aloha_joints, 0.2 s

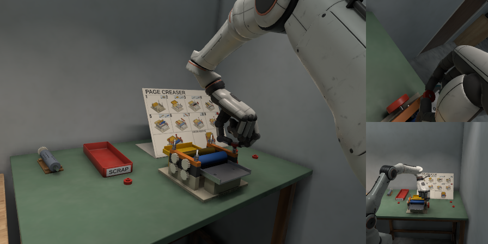R joints 12 40 68 -69 119 92, 616 -240 115, 0 -1 -100, -78 -62 1, 6, tips 25 46 153, 26 84 155, 9 64 89, -15 61 79, -31 60 72. Torso joints 429. Base. Camera 56 250 335, 87 -45 -20, -44 -89 8
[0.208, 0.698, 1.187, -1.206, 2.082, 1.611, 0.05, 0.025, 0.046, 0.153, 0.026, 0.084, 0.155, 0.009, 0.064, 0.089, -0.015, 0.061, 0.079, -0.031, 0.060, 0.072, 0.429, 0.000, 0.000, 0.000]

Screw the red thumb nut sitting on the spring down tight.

[0.221, 0.737, 1.120, -1.218, 2.185, 1.633, 0.00, 0.028, 0.065, 0.145, 0.028, 0.068, 0.148, 0.009, 0.064, 0.089, -0.015, 0.062, 0.079, -0.031, 0.059, 0.072, 0.429, 0.000, 0.000, 0.000]
